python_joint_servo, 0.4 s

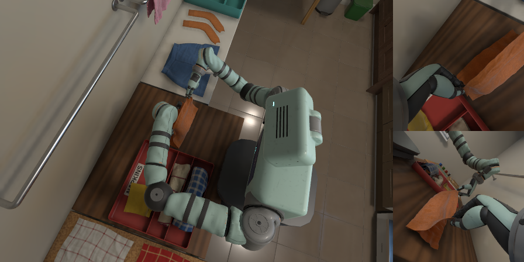R joints 24 34 17 105 133 -117 -20, 450 -259 100, 15 41 -90, 14 89 43, 0, tips 13 34 105, 17 40 105, 5 37 105. L joints 94 24 -72 84 116 -109 113, 462 -53 104, -54 0 -84, -84 0 54, 0, tips 11 -37 104, 19 -39 104, 2 -39 106. Torso joints 202. Base. Camera 315 278 1024, 4 -38 -92, -95 -31 8
right.servo_j([0.411, 0.587, 0.304, 1.830, 2.321, -2.046, -0.341])
right.gripper.move(0.000)
right.move_thumb(0.013, 0.034, 0.105)
right.move_index(0.017, 0.040, 0.105)
right.move_middle(0.005, 0.037, 0.105)
left.servo_j([1.640, 0.424, -1.253, 1.467, 2.033, -1.895, 1.974])
left.gripper.move(0.000)
left.move_thumb(0.011, -0.037, 0.104)
left.move_index(0.019, -0.039, 0.104)
left.move_middle(0.002, -0.039, 0.106)
torso.move(0.202)
base.move(0.000, 0.000, 0.000)

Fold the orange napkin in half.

right.servo_j([0.450, 0.569, 0.280, 1.740, 2.291, -2.052, -0.385])
right.move_thumb(0.015, 0.055, 0.096)
right.move_index(0.016, 0.027, 0.098)
right.move_middle(0.004, 0.031, 0.102)
left.servo_j([1.611, 0.360, -1.234, 1.264, 2.083, -1.910, 1.828])
left.move_thumb(0.015, -0.055, 0.096)
left.move_index(0.015, -0.026, 0.099)
left.move_middle(0.004, -0.031, 0.101)
